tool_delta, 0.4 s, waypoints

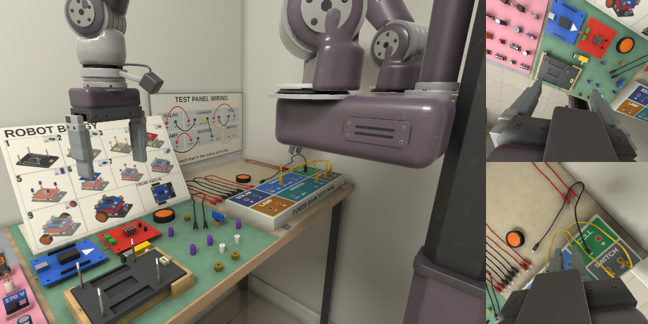R 202 232 986, -14 95 27, 97 8 22, 19. L -220 125 437, -1 100 0, 47 0 88, 94. Base. Camera 358, 0 27 96, 100 -1 0

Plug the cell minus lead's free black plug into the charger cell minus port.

R509422526492481553500 L501500500500500500500 B500500500
